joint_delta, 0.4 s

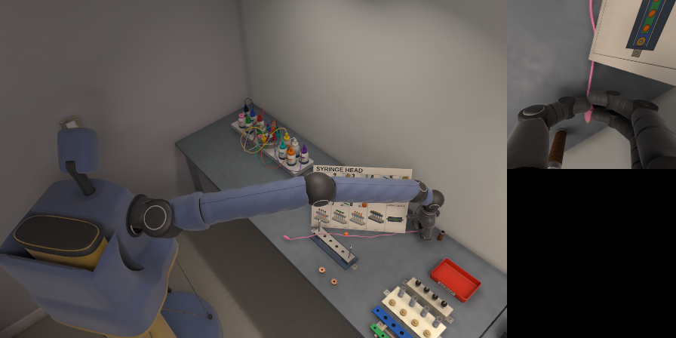R joints -58 109 -13 38 -18 56 78, 474 -1218 10, 15 -3 -99, 96 26 14, 0, tips 0 -13 162, 15 3 160, -15 11 161. Torso joints 608. Base. Camera -585 -845 1402, 67 24 -70, 23 -97 -10

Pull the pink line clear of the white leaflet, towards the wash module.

R504499496500501500497501t500525480i500485489m500477487 B500500500
